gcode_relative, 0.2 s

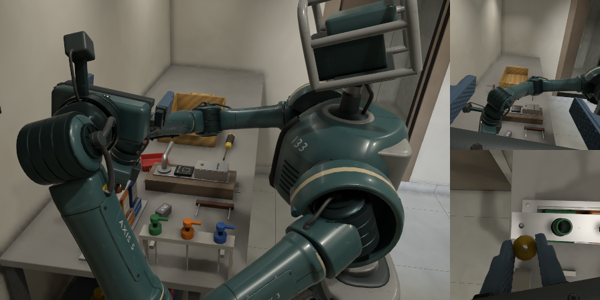R 547 17 192, 35 9 -93, 26 -97 0, 25. L 398 227 554, 5 -100 -7, -99 -4 -14, 110. Base. Camera 203 736 748, 8 -88 -47, -99 -12 6

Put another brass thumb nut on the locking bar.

T1 G91 G1 X0.0 Y0.0 Z0.0 A0.0 B0.0 C0.0 S0.4
M100 (base) 0.8 1.4 0.5
